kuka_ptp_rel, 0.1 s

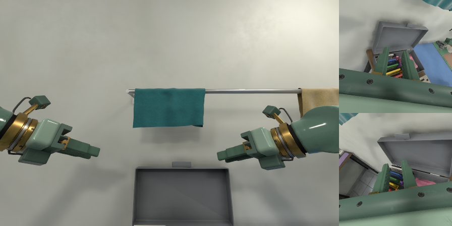R joints 123 46 -52 99 -113 74 9, 696 -148 302, 67 65 -36, 58 -76 -29, 24. L joints 134 56 -62 102 -106 72 10, 672 196 317, 71 -59 -38, -53 -81 26, 26. Torso joints 37. Base. Head 0 -6. Camera 317 0 380, 99 0 10, 0 -100 0

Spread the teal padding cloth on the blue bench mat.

R: PTP_REL {A1 0.19, A2 -1.18, A3 0.40, A4 -1.58, A5 -0.25, A6 -1.73, A7 -1.70}
L: PTP_REL {A1 -0.82, A2 -1.36, A3 0.65, A4 -1.19, A5 -0.23, A6 -2.90, A7 -1.14}
